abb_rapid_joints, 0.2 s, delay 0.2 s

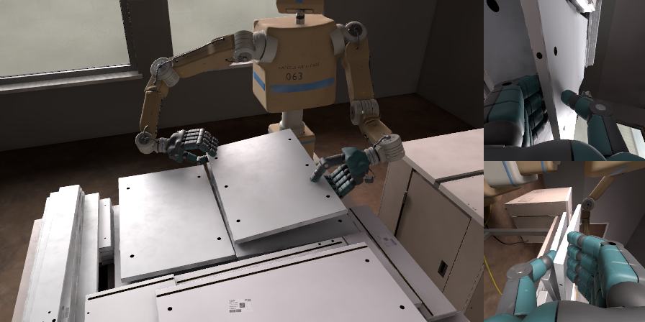R joints -34 68 80 -20 89 55, 225 -450 853, 32 94 -12, 8 10 99, 14, tips 0 -24 180, 43 16 183, 14 16 183, -14 16 183, -43 16 183. L joints 49 -3 56 -110 88 -78, 588 -155 896, -15 -91 -39, -5 -39 92, 12, tips 0 6 177, 43 -32 184, 14 -32 184, -14 -32 184, -43 -32 184. Torso joints 457. Camera 1590 -705 1683, -81 23 -54, 28 96 -1
T_ROB_R: MoveAbsJ [-34.3,67.7,79.7,-20.1,89.4,54.8], vmax, fine, tool0;
T_ROB_R: g_MoveTo 13.6;
T_ROB_R: Set_thumb [0.0,-23.6,180.1];
T_ROB_R: Set_index [42.7,15.8,183.0];
T_ROB_R: Set_middle [14.2,15.8,183.0];
T_ROB_R: Set_ring [-14.2,15.8,183.0];
T_ROB_R: Set_little [-42.7,15.8,183.0];
T_ROB_L: MoveAbsJ [49.1,-3.2,55.7,-110.5,88.0,-77.5], vmax, fine, tool0;
T_ROB_L: g_MoveTo 12.4;
T_ROB_L: Set_thumb [0.0,6.3,177.1];
T_ROB_L: Set_index [42.7,-32.0,183.6];
T_ROB_L: Set_middle [14.2,-32.0,183.6];
T_ROB_L: Set_ring [-14.2,-31.9,183.5];
T_ROB_L: Set_little [-42.7,-31.9,183.5];
Set_torso [457.4];

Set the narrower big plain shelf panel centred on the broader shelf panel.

T_ROB_R: MoveAbsJ [-32.9,65.9,78.2,-22.6,89.8,55.1], vmax, fine, tool0;
T_ROB_R: g_MoveTo 0.0;
T_ROB_R: Set_thumb [0.0,1.3,169.2];
T_ROB_R: Set_index [42.7,7.8,179.9];
T_ROB_R: Set_middle [14.2,8.1,180.0];
T_ROB_R: Set_ring [-14.2,8.1,180.0];
T_ROB_R: Set_little [-42.7,8.1,180.0];
T_ROB_L: MoveAbsJ [48.8,-3.5,55.2,-111.5,87.5,-80.5], vmax, fine, tool0;
T_ROB_L: g_MoveTo 0.0;
T_ROB_L: Set_thumb [0.0,-6.6,170.9];
T_ROB_L: Set_index [42.7,-20.4,180.3];
T_ROB_L: Set_middle [14.2,-20.4,180.3];
T_ROB_L: Set_ring [-14.2,-20.4,180.3];
T_ROB_L: Set_little [-42.7,-20.4,180.3];
